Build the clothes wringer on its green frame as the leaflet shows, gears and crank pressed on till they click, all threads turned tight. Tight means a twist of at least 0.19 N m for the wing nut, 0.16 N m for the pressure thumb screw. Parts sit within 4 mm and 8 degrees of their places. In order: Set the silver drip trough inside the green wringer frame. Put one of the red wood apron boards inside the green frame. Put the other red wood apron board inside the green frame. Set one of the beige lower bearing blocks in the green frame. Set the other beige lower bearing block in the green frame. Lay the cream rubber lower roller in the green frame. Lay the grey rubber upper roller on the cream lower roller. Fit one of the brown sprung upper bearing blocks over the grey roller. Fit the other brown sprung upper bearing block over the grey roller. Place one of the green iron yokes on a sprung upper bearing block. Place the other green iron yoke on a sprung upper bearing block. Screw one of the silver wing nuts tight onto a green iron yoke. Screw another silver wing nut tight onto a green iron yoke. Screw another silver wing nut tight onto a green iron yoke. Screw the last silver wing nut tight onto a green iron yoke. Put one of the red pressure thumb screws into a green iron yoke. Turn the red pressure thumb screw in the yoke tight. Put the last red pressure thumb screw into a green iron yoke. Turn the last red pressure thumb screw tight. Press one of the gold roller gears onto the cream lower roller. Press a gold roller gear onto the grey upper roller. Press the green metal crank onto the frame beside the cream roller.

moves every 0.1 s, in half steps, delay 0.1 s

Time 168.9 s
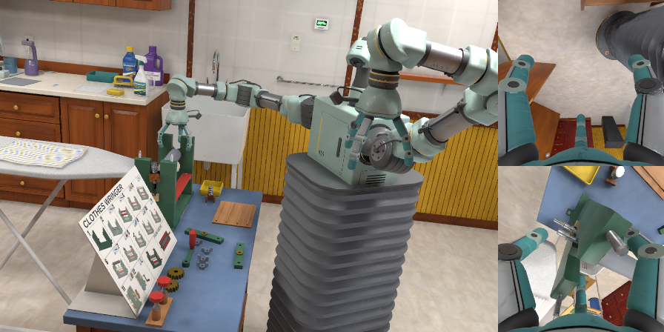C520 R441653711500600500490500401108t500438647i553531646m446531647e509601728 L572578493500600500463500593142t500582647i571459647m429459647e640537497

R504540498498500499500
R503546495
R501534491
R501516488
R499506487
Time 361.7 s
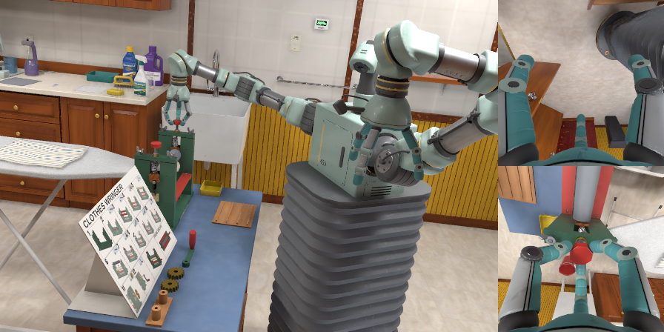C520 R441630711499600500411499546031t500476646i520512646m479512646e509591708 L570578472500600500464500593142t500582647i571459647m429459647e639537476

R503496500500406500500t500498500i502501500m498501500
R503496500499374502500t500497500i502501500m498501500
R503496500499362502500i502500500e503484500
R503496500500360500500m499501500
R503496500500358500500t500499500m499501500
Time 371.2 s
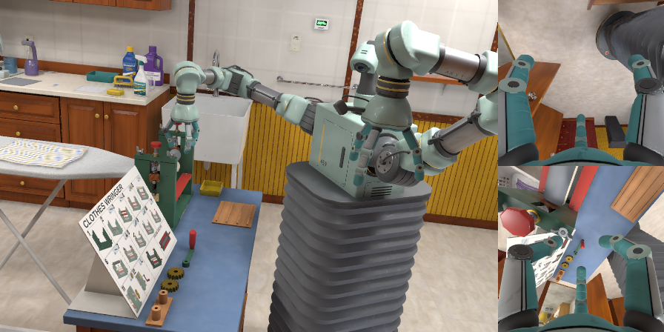C520 R456630631499600501600501492063t500461647i534519646m466520646e494581690 L570578472500600500464500593142t500582647i571459647m429459647e639537476

R506560416498406499500
R507560414498406499500
R506560416500406500500
R506560416499406502500
R506560416499406502500
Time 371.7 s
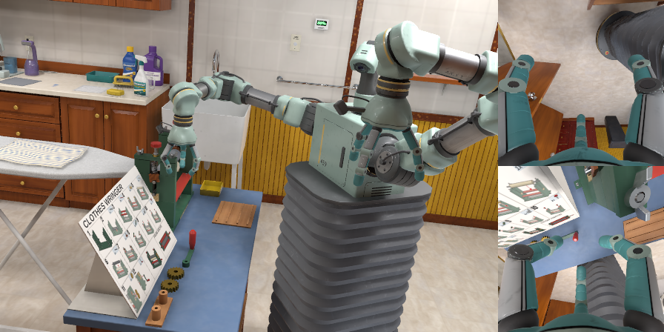C520 R457643613499600500581500558063t500461647i534519646m466520646e486585677 L570578471500600500464500593142t500582647i571459647m429459647e639537476

R508560417498406499500
R508560417500404500500
R506558416500404500500
R506560416499404502500
R506560416499406502500
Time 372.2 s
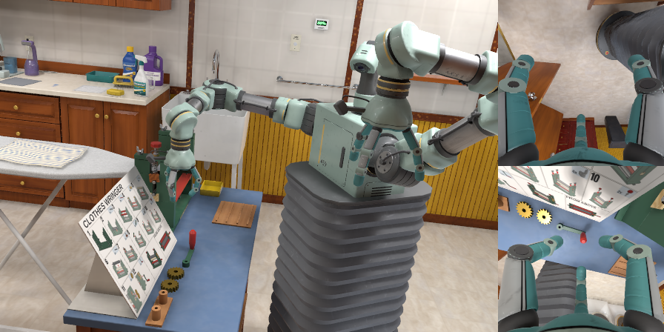C520 R458656595499600500524500597063t500461647i534519646m466520646e479589661 L570578471500600500464500593142t500582647i571459647m429459647e639537476

R506560416497406500500
R506560416498406499500
R505560417498406499500
R505560417500404500500
R506560419499404502500
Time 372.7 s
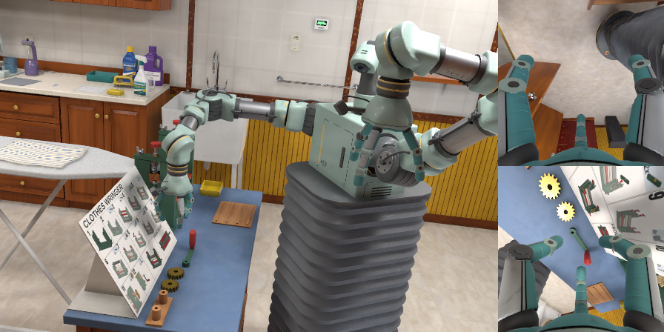C520 R459670576500600500456500590063t500461647i534519646m466520646e476595643 L571579471500600500464500593142t500582647i571459647m429459647e639537476

R508558417499404502500
R508560417499406502500
R505558417499406502500
R505558420498410499500
R504556429498416499500
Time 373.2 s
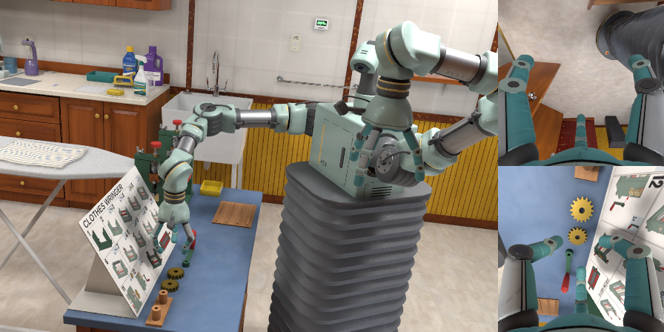C520 R460683558500600500408500540063t500461647i534519646m466520646e477602622 L571579471500600500464500593142t500582647i571459647m429459647e639537476

R504556449498440499500
R504552471499462502500
R503534490
hold
R500502503
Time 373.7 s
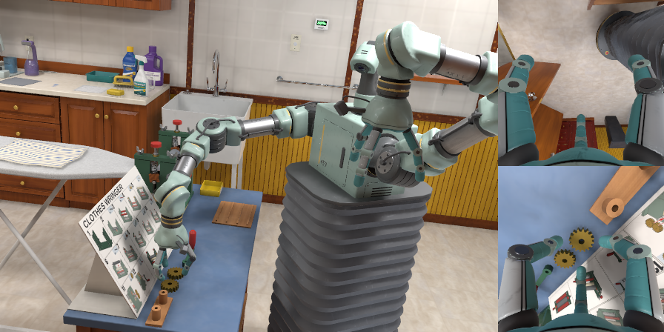C520 R460695547501600500400501499063t500461647i534519646m466520646e481610609 L571579471500600500464500593142t500582647i571459647m429459647e639537476

hold
hold
hold
hold
R502496504
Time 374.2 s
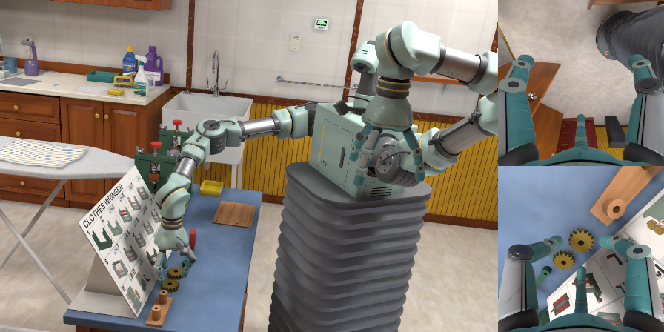C520 R460696547500600500400500498063t500461647i534519646m466520646e481611609 L571579471500600500464500593142t500582647i571459647m429459647e639537476

R501496506
hold
hold
hold
R501522506
R498546506
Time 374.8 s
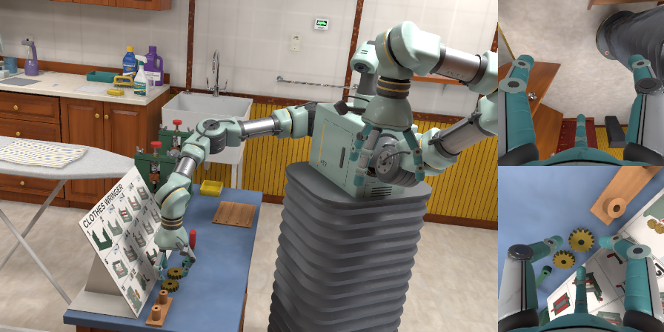C520 R460696547500600500400500498063t500461647i534519646m466520646e481610609 L571579471500600500464500593142t500582647i571459647m429459647e639537476

R501562506
R499556504
R502534504
R502516504
hold
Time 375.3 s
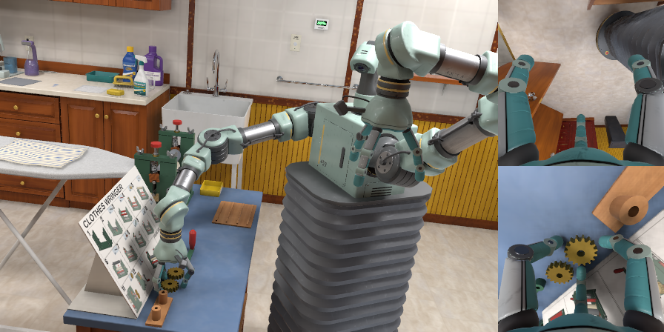C520 R459706547501600500400501498063t500461647i534519646m466520646e483618608 L570579471500600500464500593142t500582647i571459647m429459647e639537476

hold
Rm500499501
Rt500505500i497498501m503497501
Rt500512500i490494500m510494500
Rt500512500i490494500m510494500
Rt500511500i489494500m511494500
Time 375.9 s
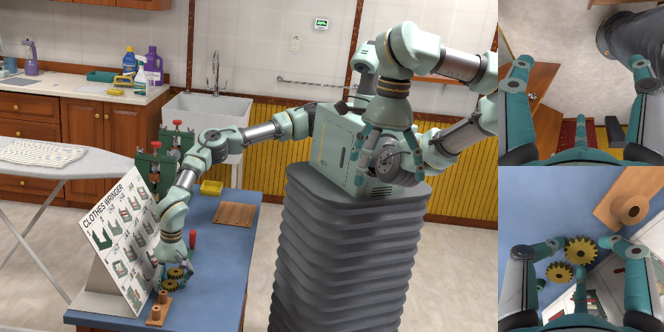C520 R459706547500600500400500498055t500466647i531518647m468519647e483618607 L571579471500600500464500593142t500582647i571459647m429459647e639537476

Rt500500499i495497500m504497500
R502500504t500502499i498499499m501499499
Rt500515494i483490492m516490492
Rt500528487i469482481m531483482
R502496504t500534481i461477471m539478472
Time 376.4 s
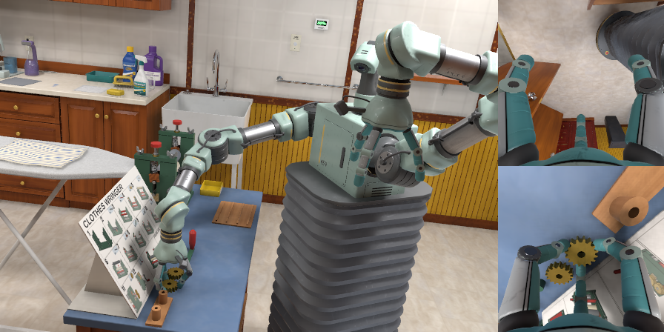C520 R460706547500600500400500498040t500473646i524515646m475514646e483618607 L571579471500600500464500593142t500582647i571459647m429459647e639537476

R503478507497500500500
R503456512492502501500i462476472
R504428530475502504500
R508410547460504504500
R512394563446504503500
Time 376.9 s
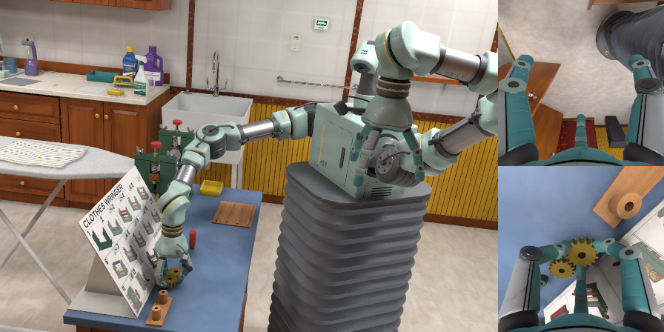C520 R460701549499600495400499499037t500475646i523515646m476514646e480614614 L571579471500600500464500593142t500582647i571459647m429459647e639537476

R516388568439504503500
R517398562443502504500
R514416549453502504500
R511446530472500502500
hold
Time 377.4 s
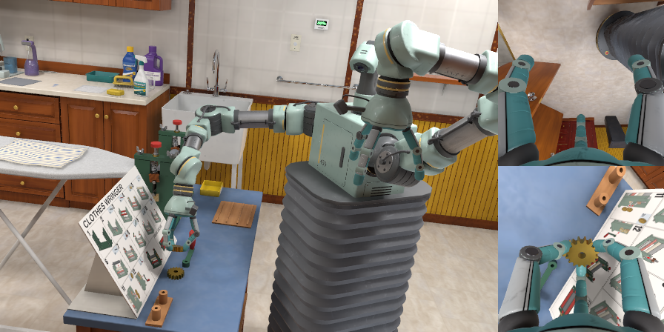C520 R462680560495590457400496502037t500475646i523515646m476514646e477609652 L571578472500600500464500593142t500582647i571459647m429459647e639537476

R503492502496500499500
hold
R502498501
hold
B499497500
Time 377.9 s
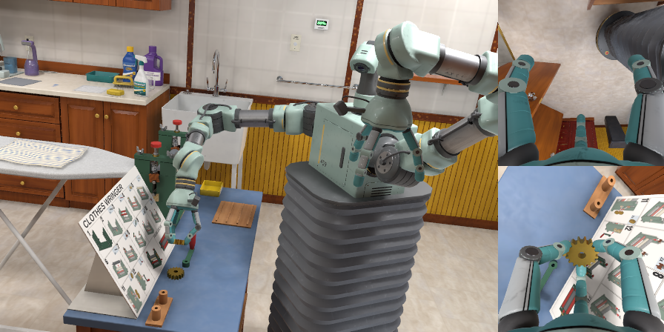C520 R463677561495587452400496503037t500475646i523515646m476514646e478609657 L570579471500600500464500593142t500582647i571459647m429459647e639537476

B495491500
B491484500
B487476500
B483468500
B479461500
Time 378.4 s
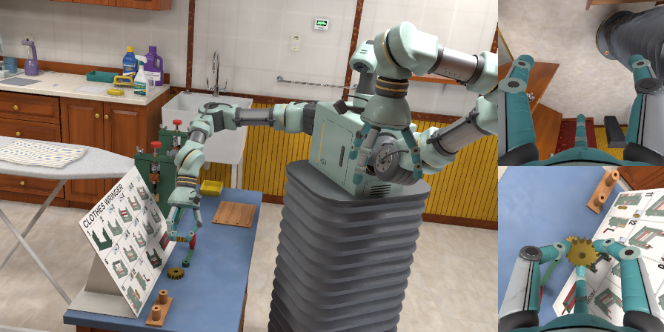C520 R463677567495588452400496503037t500475646i523515646m476514646e479609664 L571579477500600501464499593142t500582647i571459647m429459647e640537483

B476456500
B473450500
B470445500
Ri463475472m539478472 B468441500
B467439500
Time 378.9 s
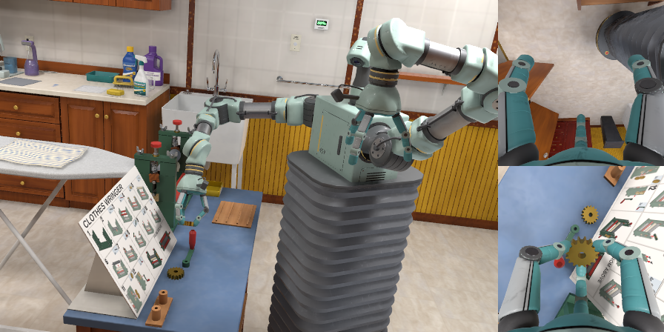C520 R467677594495588452400496503037t500475646i523515646m476514646e483609691 L575579504500600500464500593142t500582647i571459647m429459647e643537509

B466436500
B464435500
B464434500
B464434500
B465435500
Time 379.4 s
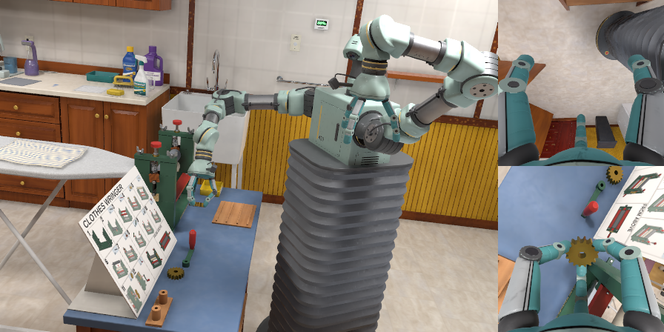C520 R471677631495587452400496503037t500475646i524514646m477514646e487609727 L579578541500600500464500593142t500582647i571459647m429459647e648537546

B466438500
B469442500
B471446500
B473450500
B476455500
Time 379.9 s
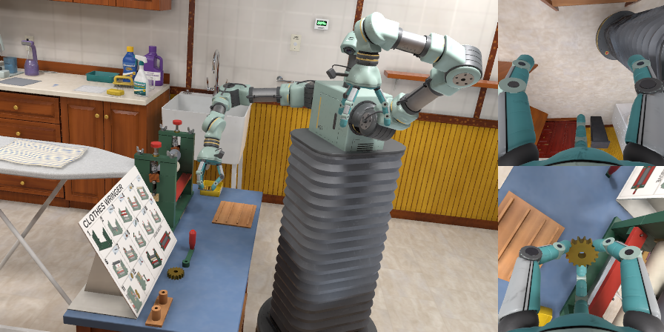C520 R476677667495587451400496503037t500475646i524514646m477514646e491609762 L584578577500600500464500593142t500582647i571459647m429459647e652537581

B479462500
B483469500
B487476500
B491483500
B495491500
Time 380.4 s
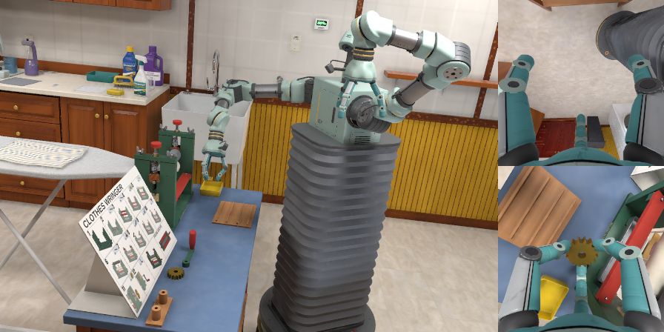C520 R478677688495587451400496503037t500475646i524514646m477514646e494609783 L586578599500600500464500593142t500582647i571459647m429459647e654537602

hold
L503500495
hold
hold
hold
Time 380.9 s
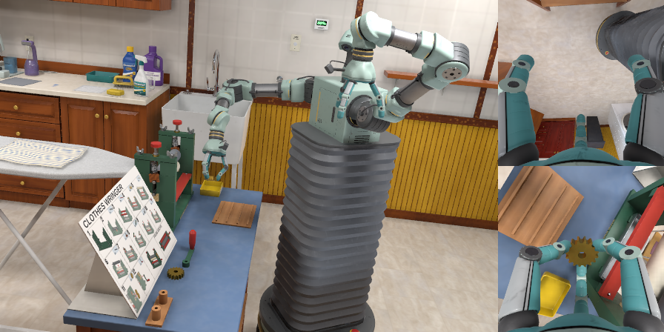C520 R478678690495588452400496503037t500475646i524514646m477514646e494609786 L586579599500600500464500593142t500582647i571459647m429459647e655537605

hold
hold
hold
hold
hold
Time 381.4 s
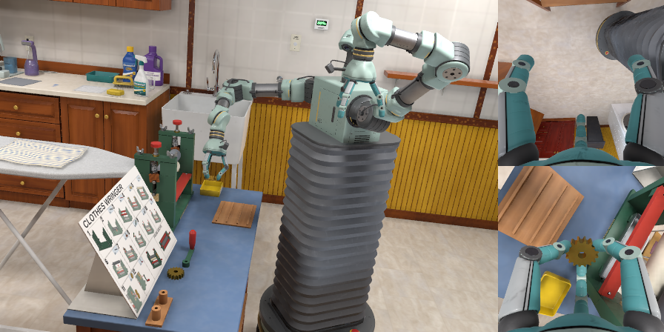C520 R479677690495587452400496503037t500475646i524514646m477514646e494609786 L587578600500600500464500593142t500582647i571459647m429459647e655537605

hold
hold
R503494510496514492500
R503492517493532483500
R503492527486554471500
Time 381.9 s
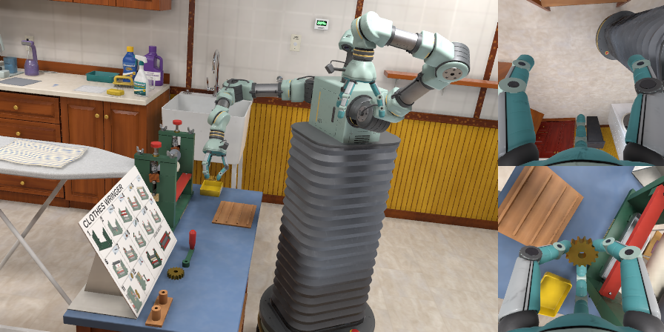C520 R479677690495587451400498507037t500475646i524514646m477514646e495609786 L587579600500600500464500593142t500582647i571459647m429459647e655537605

R504490535483568461500
R507490539479576453500
R505488541479578450500t500531483i462476471m538477472
R505488541478578448500
R504488540478576445500
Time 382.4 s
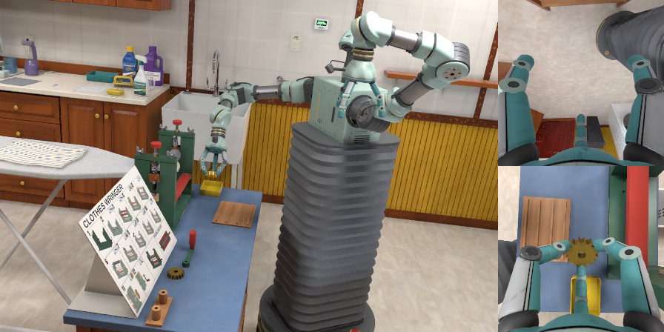C520 R479676697494582443420530552037t500475646i524514646m477514646e499615797 L586579600500600500464500593142t500582647i571459647m429459647e655537605

R504488540479576443500
R505488541479574441500
R507486539479572441500
R507488539478570438500
R505488538478570438500
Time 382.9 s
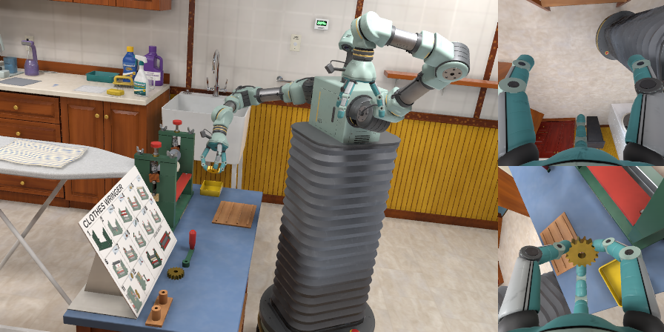C520 R480673705493574434477564574037t500475646i524514646m477514646e506621810 L586579600500600500464500593142t500582647i571459647m429459647e655537605

R500490537478568435500
R498492538479566433500
R494492535477564432500e529510535
R491494533478564431500e527508531
R490496532477562429500e526508529
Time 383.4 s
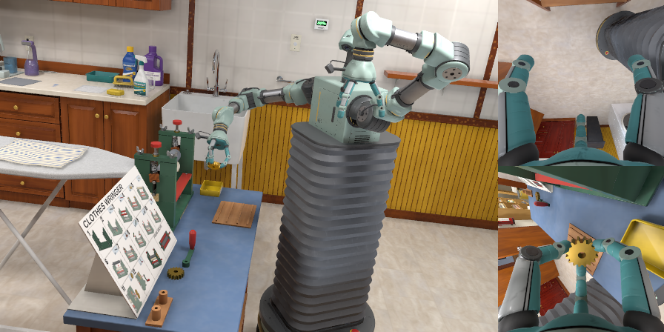C520 R480672712493566425545569557037t500475646i524514646m477514646e513625819 L586579600500600500464500593142t500582647i571459647m429459647e655537605

R486496530476560427500
R482498529476558427500
R477500528477556425500
R475502529477554425500
R473502527477552422500
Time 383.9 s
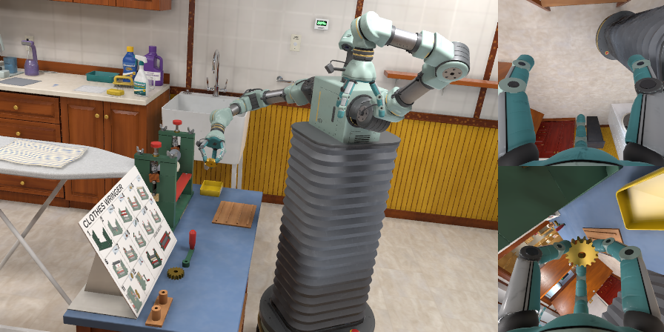C520 R476672718492557418592536516037t500475646i524514646m477514646e519627825 L586578600500600500464500593142t500582647i571459647m429459647e655537605

R473502525477550422500
R473502525475548421500
R474502523476546419500
R474502526476544419500
R474502526478542418500
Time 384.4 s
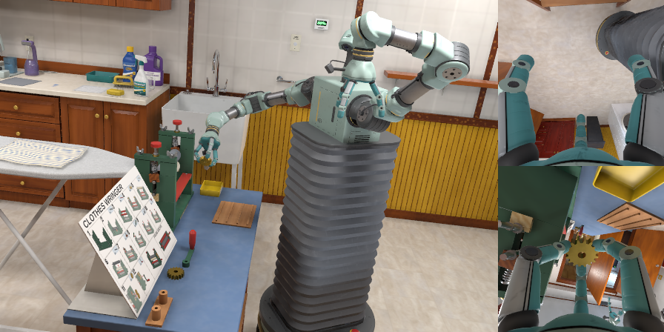C520 R470672723492546412595477479037t500475646i524514646m477514646e522630826 L586578600500600500464500593142t500582647i571459647m429459647e655537605

R473500525476540417500
R473502525476538417500
R473502525474536415500
R473502525476536414500
R474502523477532412500
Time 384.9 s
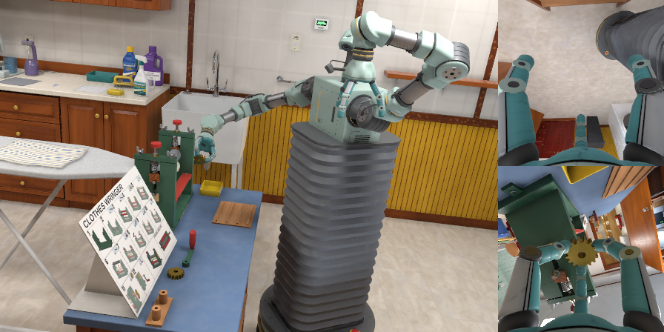C520 R463673729491535407554423466037t500475646i524514646m477514646e523633825 L586578600500600500464500593142t500582647i571459647m429459647e655537605

R473500525477530412500
R473502525477528412500
R474502526475526411500
R474502523475524411500
R474502523475522411500
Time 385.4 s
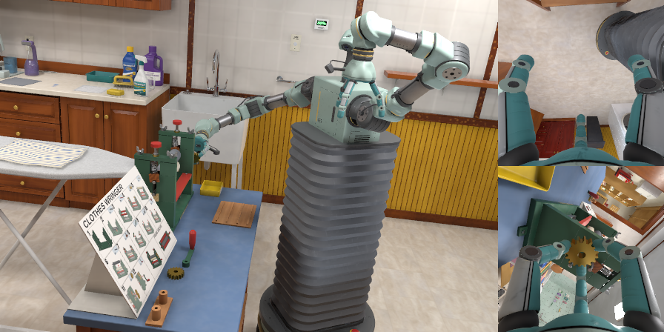C520 R457674734490524404488404477037t500475646i524514646m477514646e522636823 L586578600500600500464500593142t500582647i571459647m429459647e655537605

R473502525475520411500
R473500525475516408500
R473502525475514408500
R474502523475512408500
R474502523475510408500
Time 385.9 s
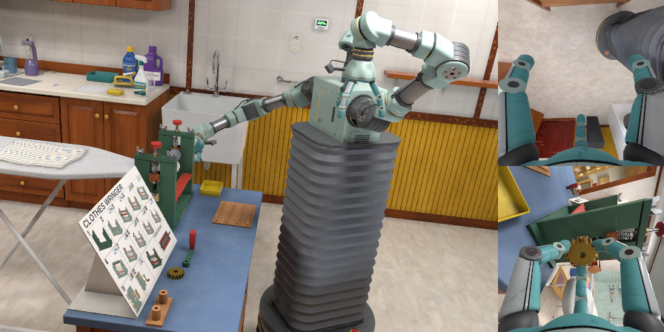C520 R451675739490513401427431498037t500475646i524514646m477514646e518637817 L586578600500600500464500593142t500582647i571459647m429459647e655537605

R474502523475508408500
R475500521477506415500
R478500514480504424500
R485498497487502446500
R491498481492502467500
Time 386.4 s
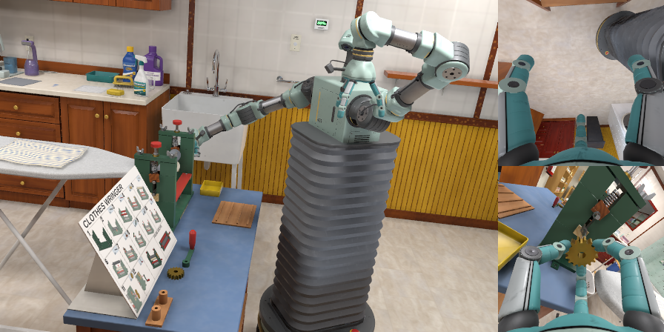C520 R445675743490502401401489510037t500475646i524514646m477514646e513640808 L586578600500600500464500593142t500582647i571459647m429459647e655537605

R496496478
hold
hold
hold
hold
R501496478
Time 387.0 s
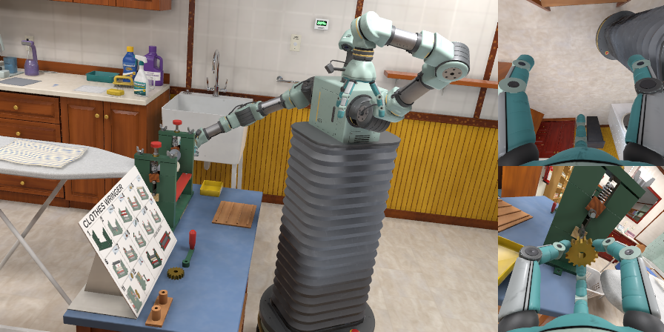C520 R444675740489500401401499511037t500475646i524514646m477514646e512641804 L586578600500600500464500593142t500582647i571459647m429459647e655537605

R500494456498498499500
R499494440497498500500
R497494439
R498494444
R497494449
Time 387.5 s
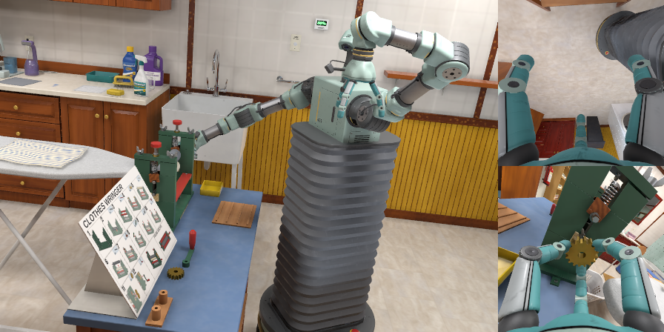C520 R443675731490499400400499510037t500475646i524514646m477514646e510642800 L586579600500600500464500593142t500582647i571459647m429459647e655537605

R499494457
R500496466
R501496478
hold
hold
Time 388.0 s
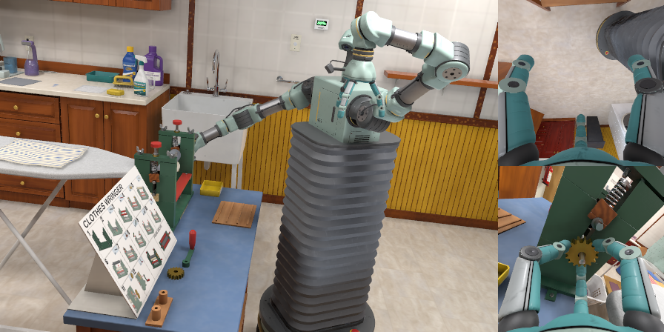C520 R442675723490499400400498510037t500475646i524514646m477514646e509643796 L586578600500600500464500593142t500582647i571459647m429459647e655537605

hold
R503496490
R502496477
R500496468
R499496467
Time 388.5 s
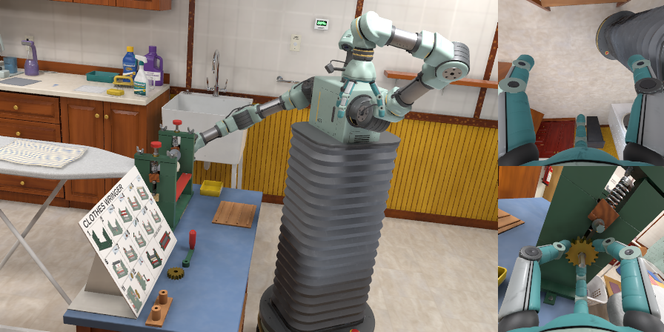C520 R442675721490499400401499510037t500475646i524514646m477514645e509643795 L586578600500600500464500593142t500582647i571459647m429459647e655537605

R500496463
R500496456
R500496458t500533482i462478473m537478473
R501496461
hold
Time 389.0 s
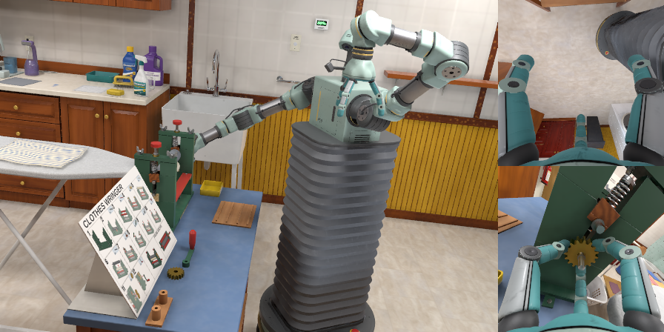C520 R441675720489499401401499511037t500474646i524513645m477513645e508643793 L586578602500600500464500593142t500582647i571459647m429459647e654537605

hold
hold
R502496477
R504496491
R505496503
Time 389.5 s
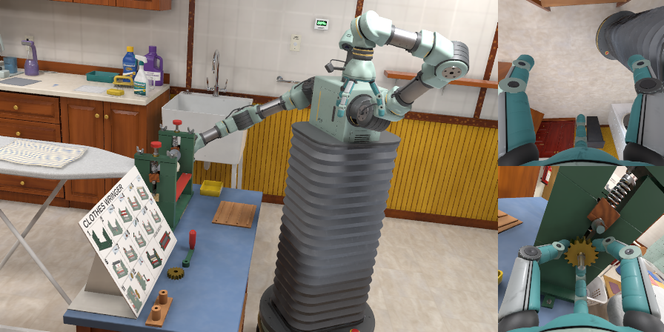C520 R441675719490499401401498510037t500474646i524513645m478513644e508643792 L586578601500600500464500593142t500582647i571459647m429459647e654537604

R508496513
R508496513
hold
R506496509
hold
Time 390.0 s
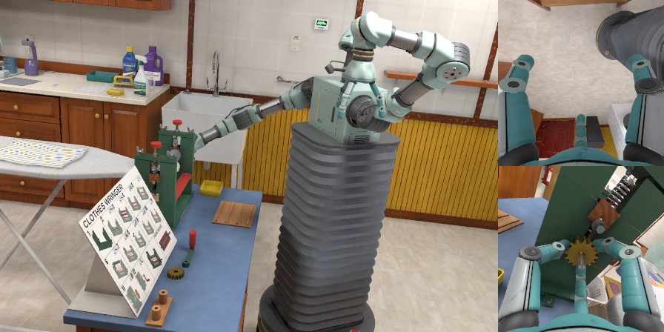C520 R441675720490499400400498510037t500474646i524513645m477513645e508643794 L586579599500600500463500593142t500582647i571459647m429459647e655537605

hold
hold
hold
Rt500529485i466480478m533482479
Rt500513495i484491493m515492493
Rt500499500i500500501m500500501
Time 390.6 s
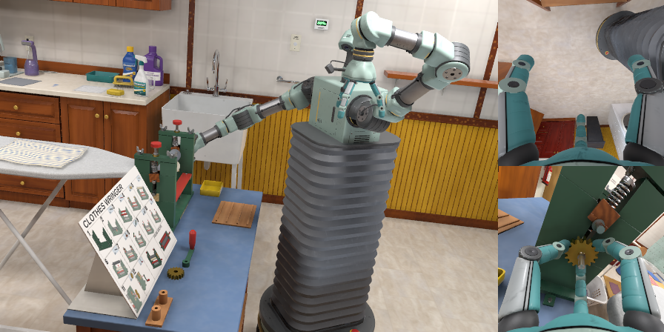C520 R442675720490499401401498510037t500474646i524514646m477513645e509643795 L586579600500600500464500593142t500582647i571459647m429459647e655537605

Rt500498500i501501500m499501500
Rt500497500i502501500m498501500
Rt500497499i503501499m498501499
Rt500490500i509505500m492505500
Ri508504500m492505500
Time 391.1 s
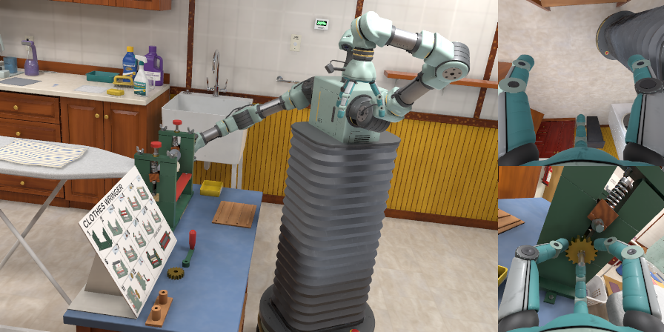C520 R442675722490499401401498510046t500469646i527516646m473515646e509643795 L586578600500600500464500593142t500582647i571459647m429459647e655537605

Rm494504501
hold
R503496502t500499500
R505496523
R509496553
R514496574503500507500
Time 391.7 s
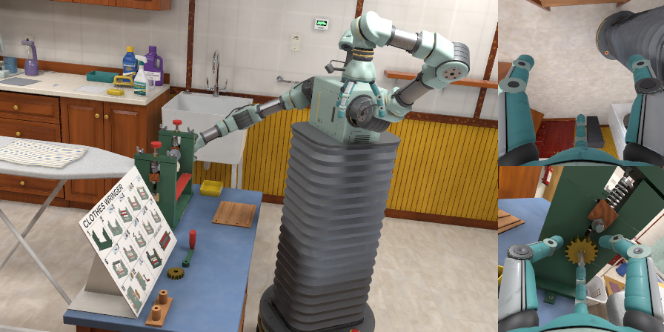C520 R442675722490499400400498510063t500461646i534520646m466520647e509643795 L586579600500600500464500593142t500582647i571459647m429459647e655537605

R521492574506500519500
R529486553514498542500
R539480525522496565500
R547478504528494581500
R547476492531490588500
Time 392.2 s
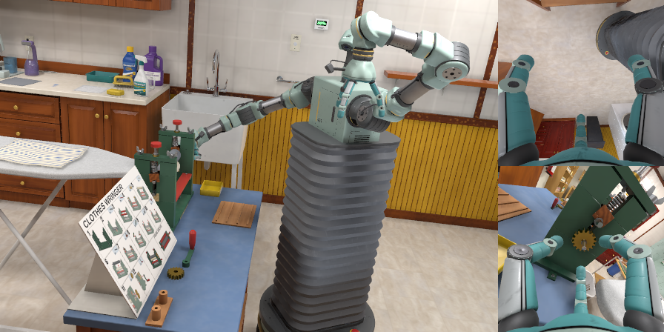C520 R446674735490504401403478509063t500461646i534520646m466520647e513640808 L586578600500600500464500593142t500582647i571459647m429459647e655537605

R548480488531488591500
R545482485533484592500
R546488484533480592500
R544490480532478589500
R542494476531474588500
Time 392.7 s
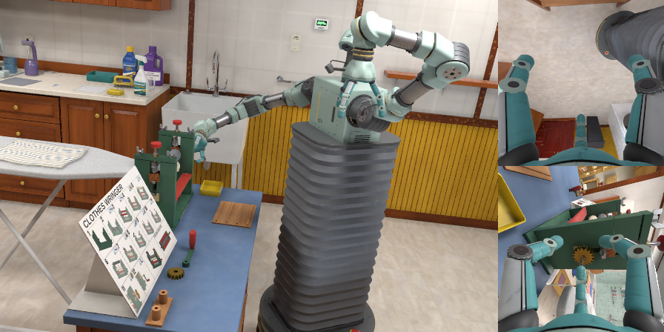C520 R456671732491521403438423489063t500461646i534520646m466520647e519634821 L586578600500600500464500593142t500582647i571459647m429459647e655537605

R541498470532472586500
R539500469532468586500
R540502465532466586500
R540504465531462584500
R538504463531458584500
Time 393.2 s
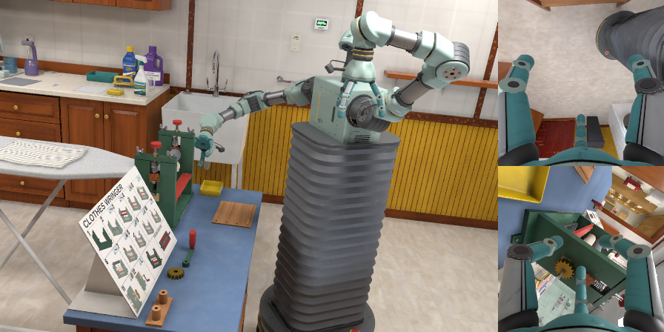C520 R464672726491538408501408461063t500461646i534520646m466520647e520629825 L586578600500600500464500593142t500582647i571459647m429459647e655537605

R538506463531456581500
R538506463531454581500
R538506463530450578500
R540504465531448576500
R540504465531444574500
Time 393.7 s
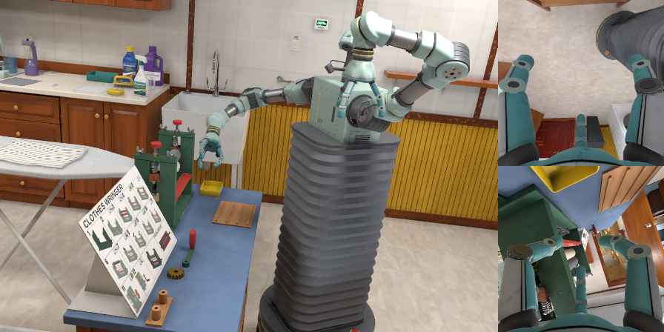C520 R472674718492554416565439454063t500461646i534520646m466520647e517625823 L586578600500600500464500593142t500582647i571459647m429459647e655537605

R540506465529442573500
R538506463529440570500
R538506463529438570500
R537506462528436567500
R534506463530432565500
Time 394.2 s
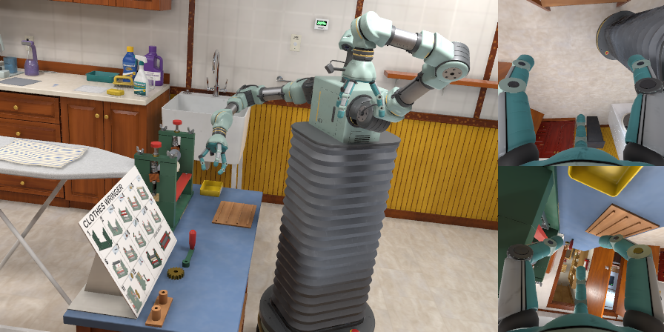C520 R480676711493567426598492483063t500461646i534520646m466520647e511621818 L586578600500600500464500593142t500582647i571459647m429459647e655537605

R528504461529430563500e457470443
R523502460529428560500
R516502460528426557500
R512502459528424554500
R504500456529422553500
